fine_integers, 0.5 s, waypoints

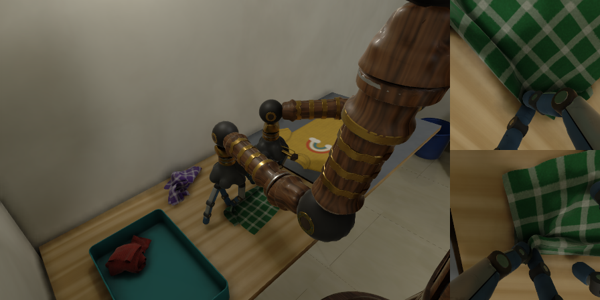R 578 -33 26, 0 0 -100, 68 73 0, 0, tips 0 -5 181, 115 0 177, 2 11 184, -115 0 177. L 579 169 26, 0 0 -100, -99 -14 0, 0, tips 0 10 178, 127 0 171, -10 -3 178, -126 0 172. Base. Camera -43 625 778, 67 -48 -57, -63 -78 -8
57844,-3287,2640,11546,29209,-49,0,0,-483,18106,11503,3,17709,238,1111,18372,-11531,2,17707,57863,16923,2604,-23725,20581,-65,0,0,974,17787,12686,1,17140,-991,-339,17810,-12561,1,17170,0,0,0

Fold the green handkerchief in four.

57849,-3303,2637,11544,29209,-54,55,0,3204,15474,11507,2,17705,25,-4263,13975,-11580,3,17727,57872,16928,2588,-23721,20593,-63,4600,0,3317,17846,14635,1,15791,17,-3241,17840,-14578,1,15760,10,-19,-2
